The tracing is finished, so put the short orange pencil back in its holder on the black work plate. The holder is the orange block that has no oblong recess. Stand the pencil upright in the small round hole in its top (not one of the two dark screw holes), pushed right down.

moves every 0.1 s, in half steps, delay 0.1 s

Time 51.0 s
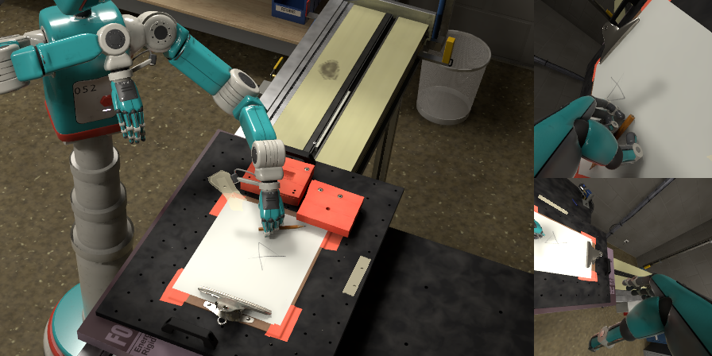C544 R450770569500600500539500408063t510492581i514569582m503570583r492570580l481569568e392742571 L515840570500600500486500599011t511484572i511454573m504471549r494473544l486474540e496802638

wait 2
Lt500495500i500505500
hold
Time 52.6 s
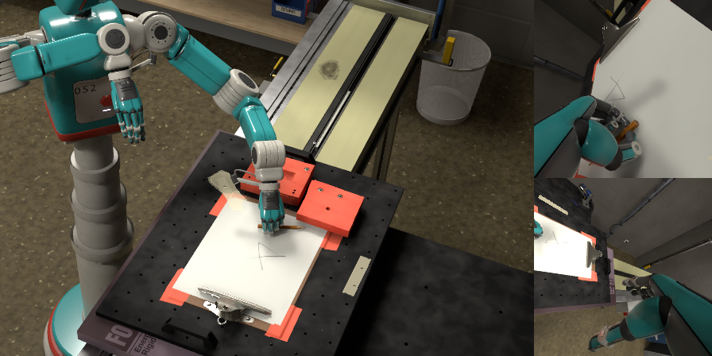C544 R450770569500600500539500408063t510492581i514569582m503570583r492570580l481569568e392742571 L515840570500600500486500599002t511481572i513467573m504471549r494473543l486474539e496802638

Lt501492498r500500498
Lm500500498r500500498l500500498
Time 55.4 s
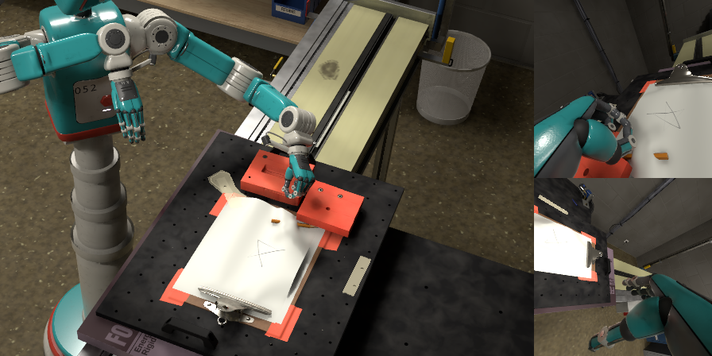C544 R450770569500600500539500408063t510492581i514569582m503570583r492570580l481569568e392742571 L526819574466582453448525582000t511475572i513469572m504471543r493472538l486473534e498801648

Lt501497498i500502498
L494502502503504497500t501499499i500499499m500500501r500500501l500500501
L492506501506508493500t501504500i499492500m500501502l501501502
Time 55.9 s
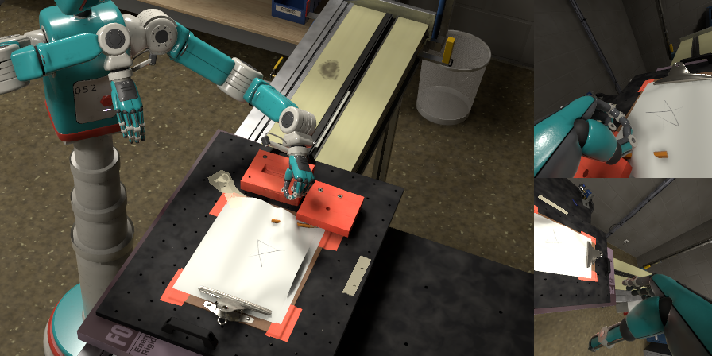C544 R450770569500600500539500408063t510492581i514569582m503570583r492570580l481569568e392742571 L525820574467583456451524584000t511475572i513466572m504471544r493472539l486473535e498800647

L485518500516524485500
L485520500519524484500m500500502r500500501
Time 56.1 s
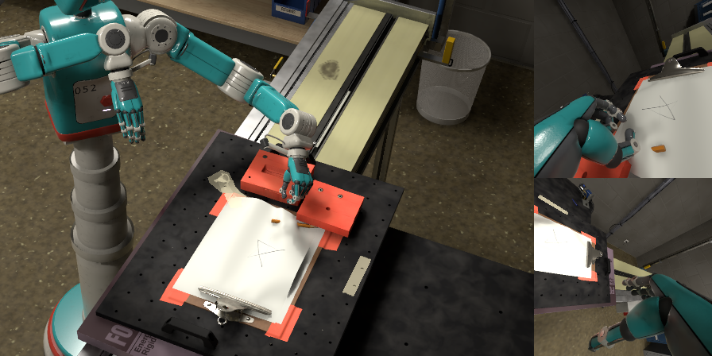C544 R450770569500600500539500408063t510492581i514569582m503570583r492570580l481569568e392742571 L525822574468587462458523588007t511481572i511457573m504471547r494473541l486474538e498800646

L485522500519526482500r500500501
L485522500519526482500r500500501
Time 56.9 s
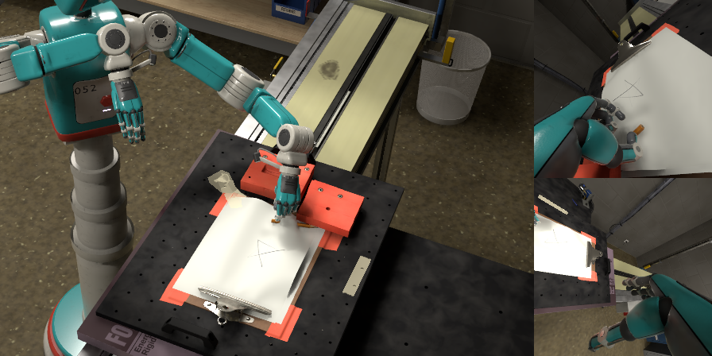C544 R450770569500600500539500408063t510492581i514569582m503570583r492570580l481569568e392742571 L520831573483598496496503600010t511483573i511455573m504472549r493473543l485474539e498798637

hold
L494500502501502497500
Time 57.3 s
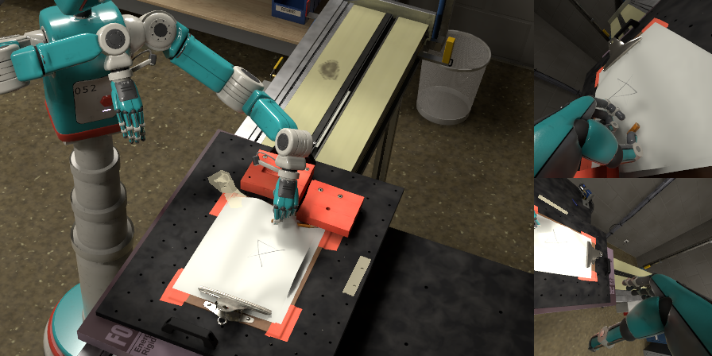C544 R450770569500600500539500408063t510492581i514569582m503570583r492570580l481569568e392742571 L520833573486599500502500600010t511483573i511455573m504472549r493473543l485474539e498798636

hold
L499500503
L501502504498498501500
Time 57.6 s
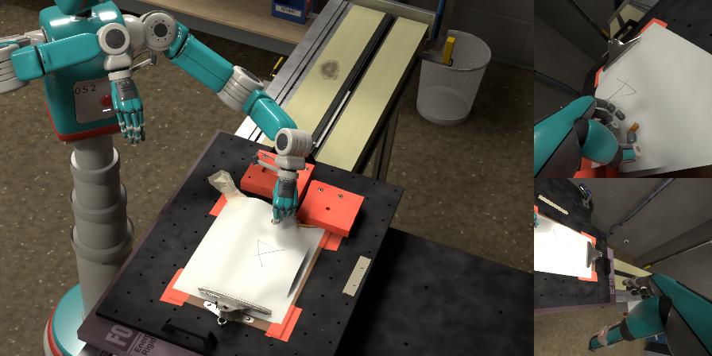C544 R450770569500600500539500408063t510492581i514569582m503570583r492570580l481569568e392742571 L520833573486599500502500600010t511483573i511455573m504472549r493473543l485474539e498798636

L501506504
L499508503
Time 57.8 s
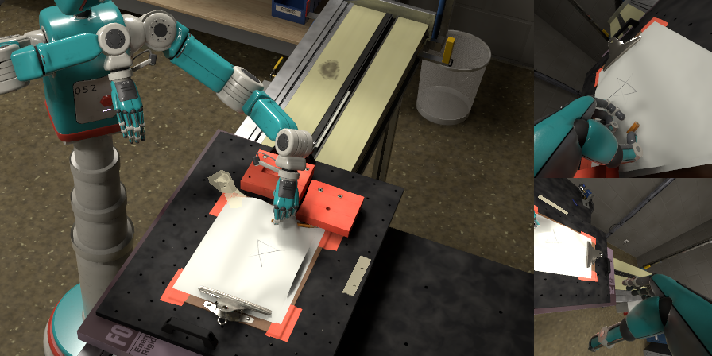C544 R450770569500600500539500408063t510492581i514569582m503570583r492570580l481569568e392742571 L520834573486599500501500600010t511483573i511455573m504472549r493473543l485474539e498798636

L497508503
L497508503
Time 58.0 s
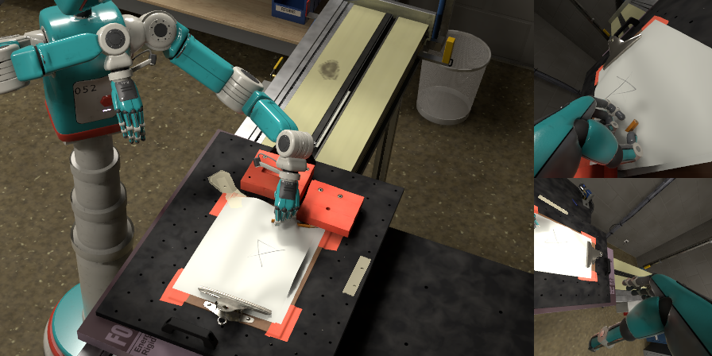C544 R450770569500600500539500408063t510492581i514569582m503570583r492570580l481569568e392742571 L521835574486599500501501600010t511483573i511455573m504472549r493473543l485474539e498798636

L496508501
L496506501
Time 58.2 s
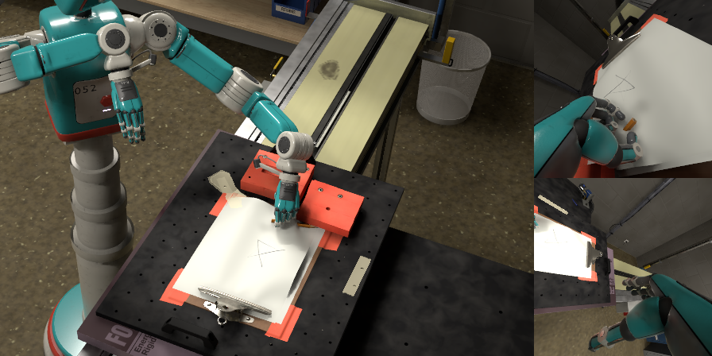C544 R450770569500600500539500408063t510492581i514569582m503570583r492570580l481569568e392742571 L521836574486599500501501600010t511483573i511455573m504472549r493473543l485474539e498799636

L494504502
hold
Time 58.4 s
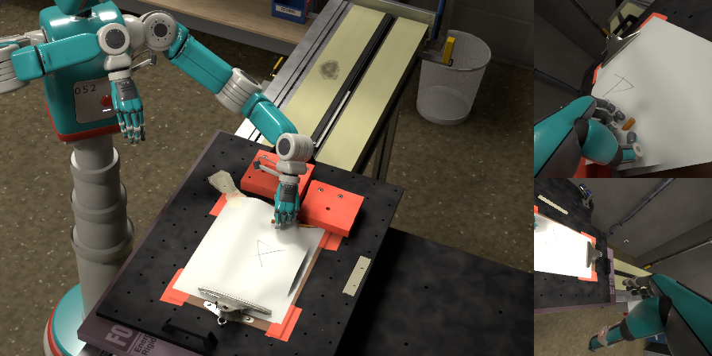C544 R450770569500600500539500408063t510492581i514569582m503570583r492570580l481569568e392742571 L521837574486599500501501600010t511483573i511455573m504472549r493473543l485474539e497799635

hold
hold
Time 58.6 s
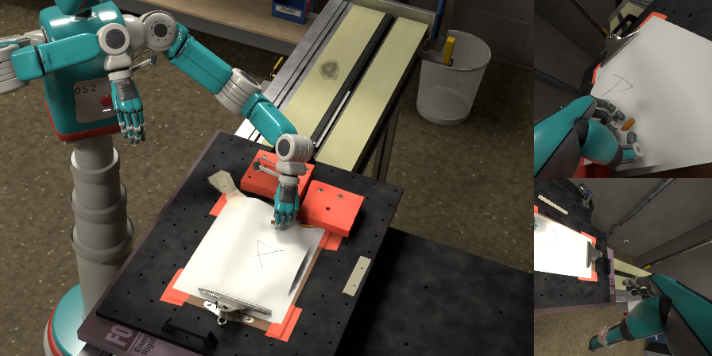C544 R450770569500600500539500408063t510492581i514569582m503570583r492570580l481569568e392742571 L521837574486599500501501600010t511483573i511455573m504472549r493473543l485474539e497799635

hold
Lt500495500i501505500l501501501
L497500503
Li501506500
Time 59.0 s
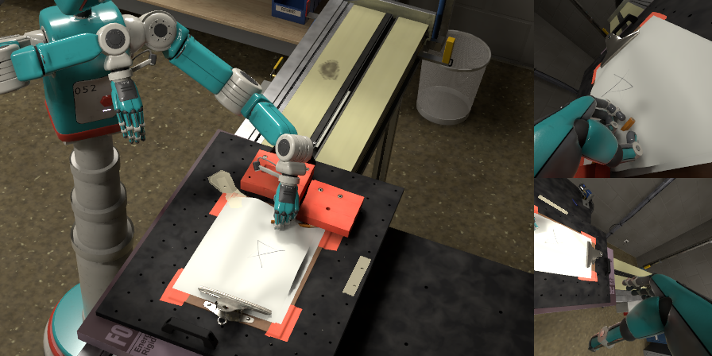C544 R450770569500600500539500408063t510492581i514569582m503570583r492570580l481569568e392742571 L521837574486599500501501600007t511481573i511457573m504472549r493473543l486474539e497799635

L496500501i500506500
L496500501t500498500i500505500
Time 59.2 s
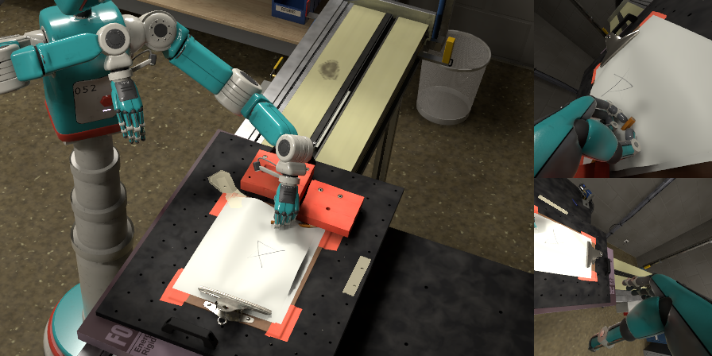C544 R450770569500600500539500408063t510492581i514569582m503570583r492570580l481569568e392742571 L521838574486599500501501600003t511479573i512460573m504472549r493473543l486475540e497799635

Lt500498499i501506499
Lt500497499i500500499
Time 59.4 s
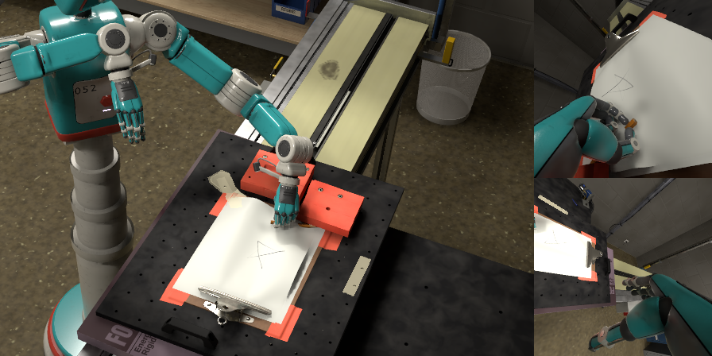C544 R450770569500600500539500408063t510492581i514569582m503570583r492570580l481569568e392742571 L521838573486599500501501600000t511478573i512463574m504472549r493473543l486475540e497799635

Lt500496499
Lt500498499i500504498
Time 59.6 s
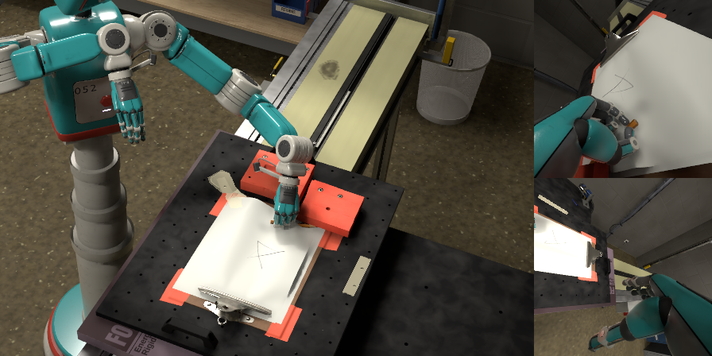C544 R450770569500600500539500408063t510492581i514569582m503570583r492570580l481569568e392742571 L521838573486599500501501600000t511477572i512464573m504472549r493473543l486475540e497799635

Lt501496497i502508496m500500498r500500498l500500499
Lt501496497i502509496l500500498
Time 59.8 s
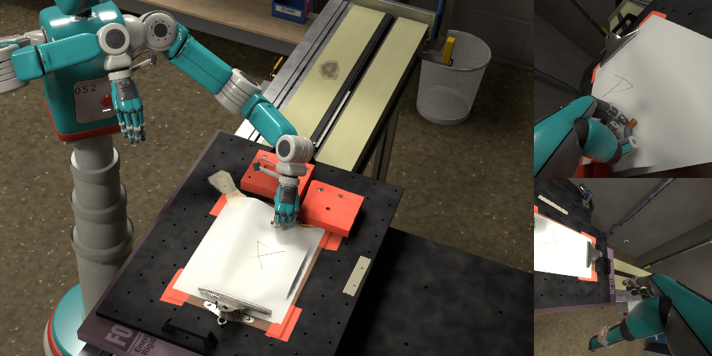C544 R450770569500600500539500408063t510492581i514569582m503570583r492570580l481569568e392742571 L521838574486599500501501600000t511477572i512464573m504472549r493473543l486475540e497799635

Lt501494497m500500498l501500498
Lt501493497m500500498r500500498
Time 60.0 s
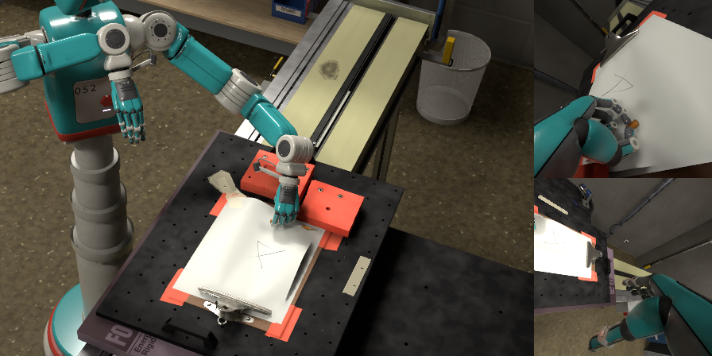C544 R450770569500600500539500408063t510492581i514569582m503570583r492570580l481569568e392742571 L521838574486599500501501600000t511478572i514466573m504471547r493473542l486475538e497799635

Lm500500498l501500498
Lt502492496m500500498r500500498
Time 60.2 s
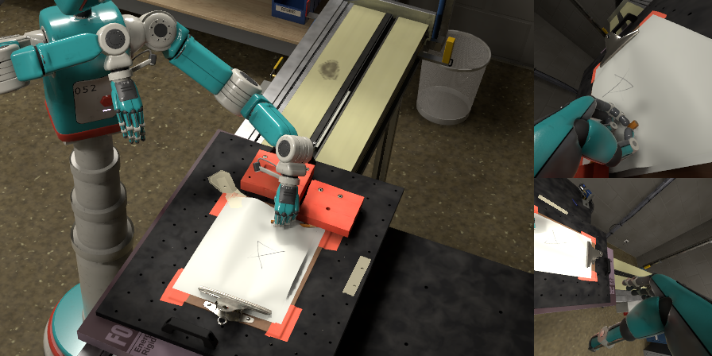C544 R450770569500600500539500408063t510492581i514569582m503570583r492570580l481569568e392742571 L521838574486599500501501600000t510478572i512465573m504471546r493474541l487475537e497799635

hold
Lm500500498r500500498l500500498
hold
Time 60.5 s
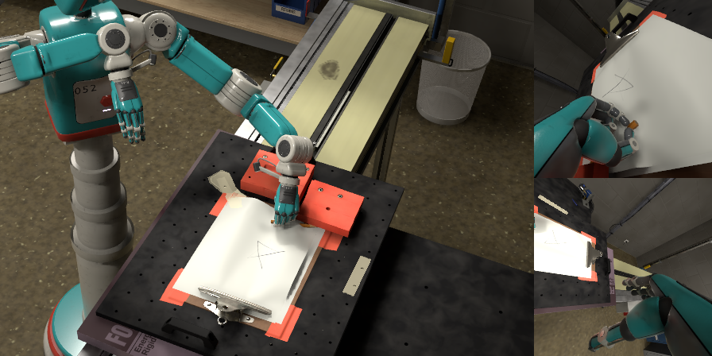C544 R450770569500600500539500408063t510492581i514569582m503570583r492570580l481569568e392742571 L521838574486599500501501600000t510478572i512465573m504471544r494474539l486475535e497799635

hold
L494498502
L491498504i501506497m500499499r500499499l500499500
L488496503
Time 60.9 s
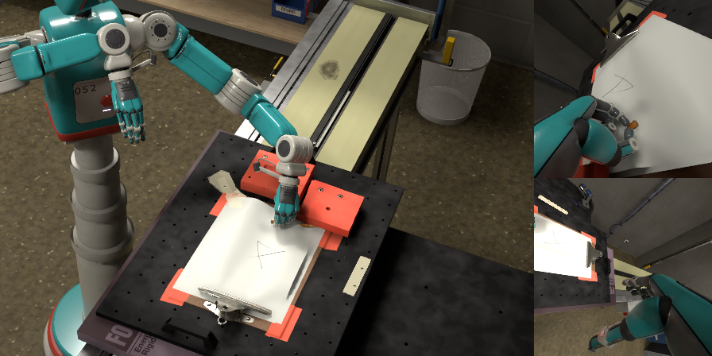C544 R450770569500600500539500408063t510492581i514569582m503570583r492570580l481569568e392742571 L521838573486599500501501600000t510478572i512465573m504471543r494474538l486475535e497799635

L486496503
L484496502
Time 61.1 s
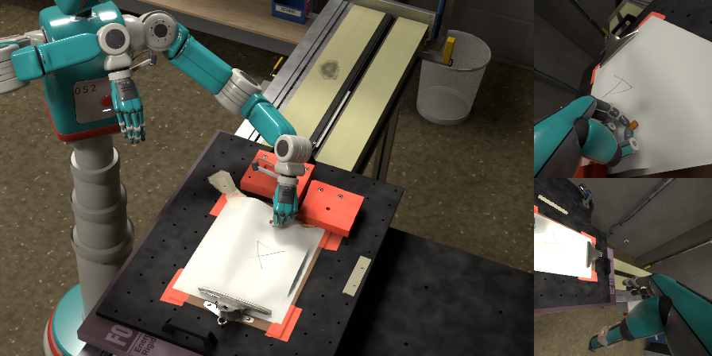C544 R450770569500600500539500408063t510492581i514569582m503570583r492570580l481569568e392742571 L520838574486599500501501600000t511478572i512465574m504471542r494473538l486474534e497799636

L484496502
L484498502
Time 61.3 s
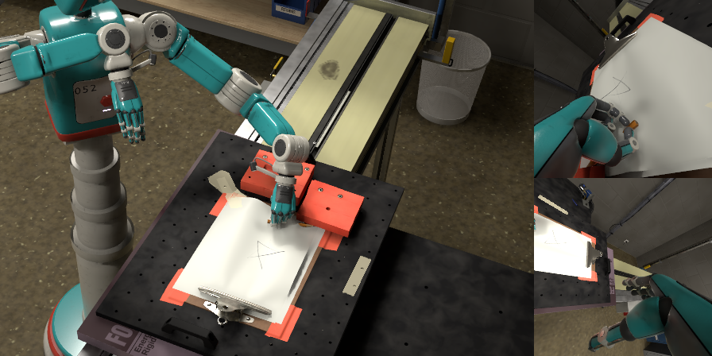C544 R450770569500600500539500408063t510492581i514569582m503570583r492570580l481569568e392742571 L519838574486599500501501600000t511477572i512465574m504470542r494473538l486474534e497800637

L486498503
L486496503
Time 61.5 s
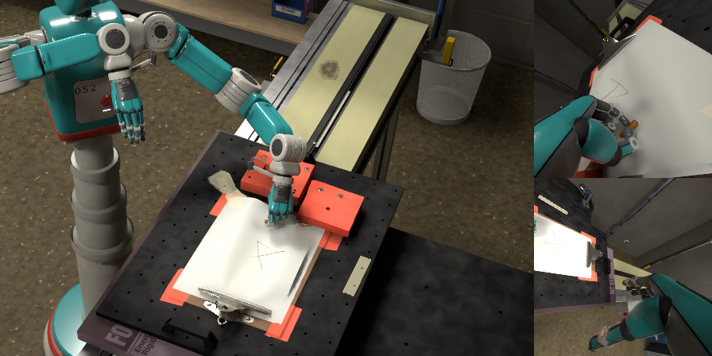C544 R450770569500600500539500408063t510492581i514569582m503570583r492570580l481569568e392742571 L517838574486599500501501600000t511477572i512465574m504470542r494473538l486474534e497800637

L484496504
L484496502
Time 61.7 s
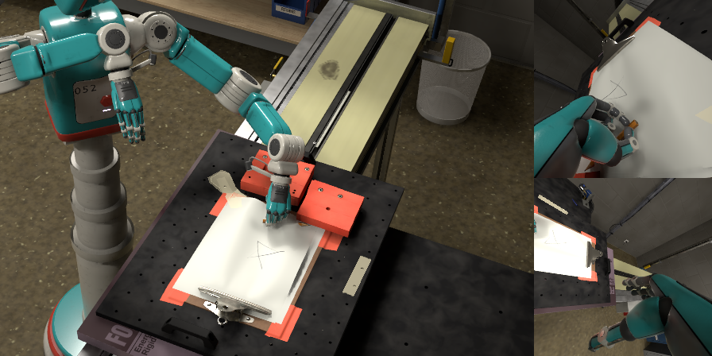C544 R450770569500600500539500408063t510492581i514569582m503570583r492570580l481569568e392742571 L516837574486599499501501600000t511477572i512465574m504470542r494473538l486474534e497800638

L484496502t502493497i502507495m500500499r500499499l500499499
L486498503
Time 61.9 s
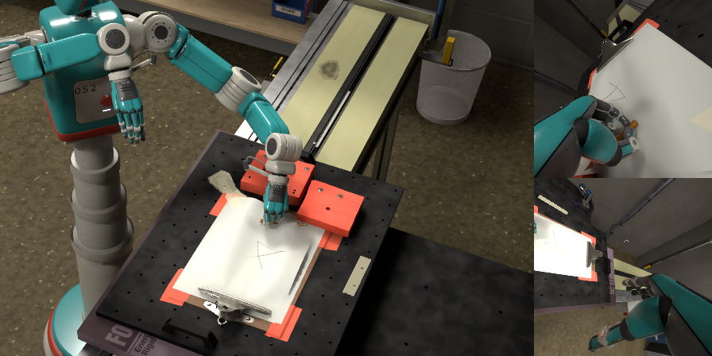C544 R450770569500600500539500408063t510492581i514569582m503570583r492570580l481569568e392742571 L515837574486599499501501600000t511477572i512465574m504470542r494473538l486474534e497801639

L488498503
hold
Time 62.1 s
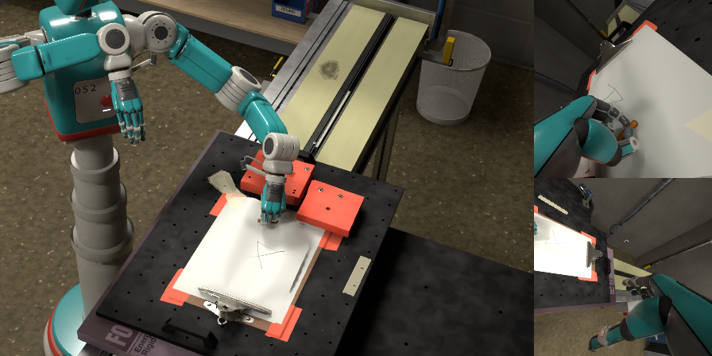C544 R450770569500600500539500408063t510492581i514569582m503570583r492570580l481569568e392742571 L514837574486599500501501600000t511478572i512465574m504470541r494472537l486473534e497801640

L494498502
hold
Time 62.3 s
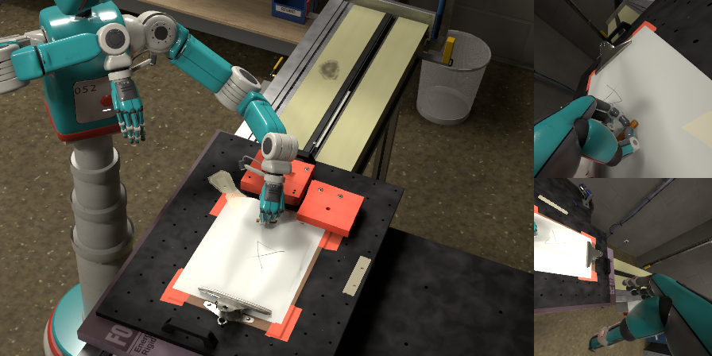C544 R450770569500600500539500408063t510492581i514569582m503570583r492570580l481569568e392742571 L513837574486599500501501600000t511478572i512465574m504470541r494472537l486473534e497801640

hold
L490496502
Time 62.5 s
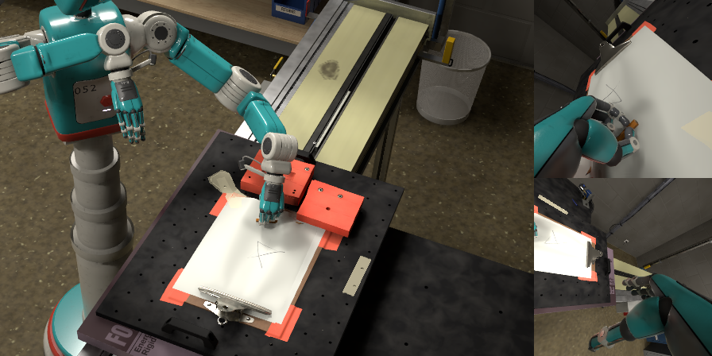C544 R450770569500600500539500408063t510492581i514569582m503570583r492570580l481569568e392742571 L513837574486599500501501600000t511478572i512465574m504470541r494472537l486473534e497801640

L484496502
L477496502
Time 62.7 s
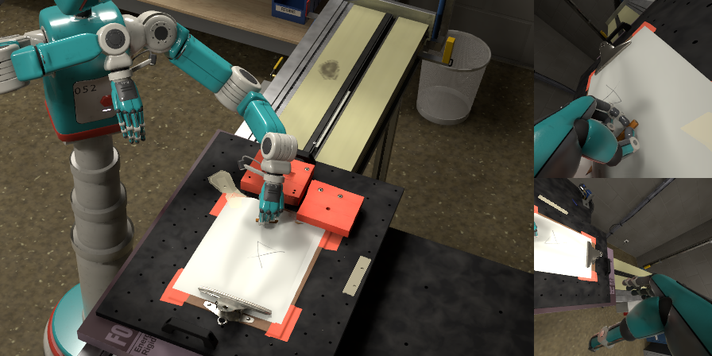C544 R450770569500600500539500408063t510492581i514569582m503570583r492570580l481569568e392742571 L512837574486599499501501600000t512478572i512465574m504470541r494472537l486473534e497801640

L475496503
L471494503
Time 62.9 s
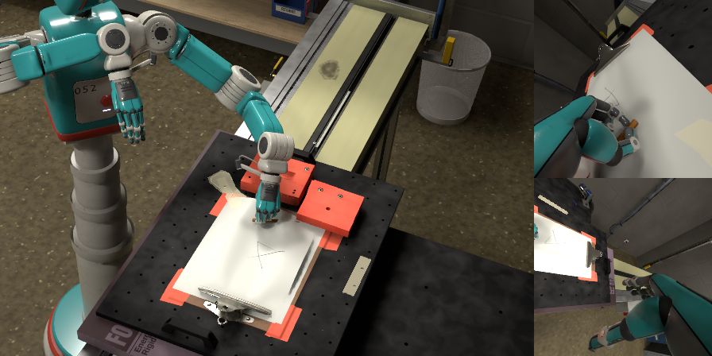C544 R450770569500600500539500408063t510492581i514569582m503570583r492570580l481569568e392742571 L510837574486599500501501600000t512478572i512465573m504470541r494472537l486473534e497802641

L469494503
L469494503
